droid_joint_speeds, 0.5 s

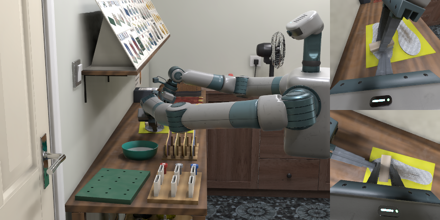R joints 76 44 -64 80 74 -78 5, 789 -324 847, 38 19 -91, 45 -89 1, 33. L joints 80 -4 -84 51 102 -42 -32, 765 -276 835, 20 -75 -63, -97 -26 -1, 0. Torso joints 565. Base. Camera -58 1879 1446, 33 -92 -22, -94 -34 -1

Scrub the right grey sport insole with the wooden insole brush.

[0.00, 0.00, 0.03, -0.10, 0.02, 0.00, -0.11, 1.00, 0.00, 0.00, 0.00, 0.00, 0.00, 0.00, 0.00, 1.00, 0.000, 0.000, 0.000, 0.000]
